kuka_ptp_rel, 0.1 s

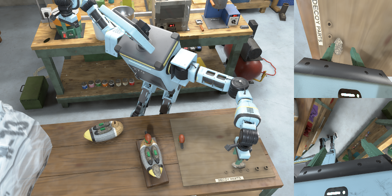R joints 36 130 29 98 -40 114 -153, 308 -392 444, 0 0 -100, 0 -100 0, 110. L joints 108 99 -84 76 92 -88 -81, 312 733 68, 0 -1 -100, -84 -54 0, 49. Torso joints 399. Base. Camera 1078 695 1221, -55 -39 -74, -56 83 -1

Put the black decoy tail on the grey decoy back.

R: PTP_REL {A1 -0.05, A2 0.01, A3 0.00, A4 -0.03, A5 -0.01, A6 -0.02, A7 -0.02}
L: PTP_REL {A1 -0.51, A2 -0.87, A3 -0.42, A4 -2.71, A5 0.39, A6 0.69, A7 -0.03}
